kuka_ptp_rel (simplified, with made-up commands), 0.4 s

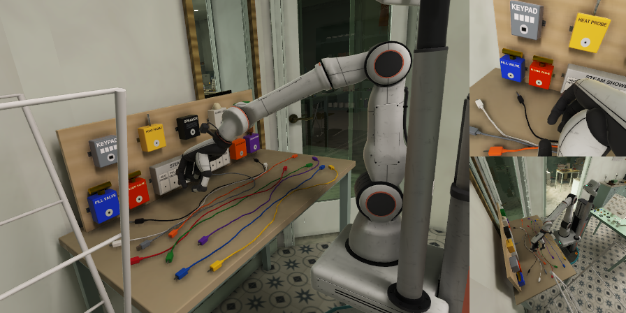R joints -23 -7 120 -4 27 27, 565 268 103, 4 42 -91, 100 -8 1, 16, tips 24 40 154, 24 93 157, 9 62 105, -14 57 93, -31 56 85. Torso joints 326. Base. Camera -161 821 485, 65 -70 -30, -75 -65 -10

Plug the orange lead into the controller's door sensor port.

PTP_REL {A1 -0.66, A2 4.90, A3 -2.70, A4 22.71, A5 3.10, A6 -33.82}
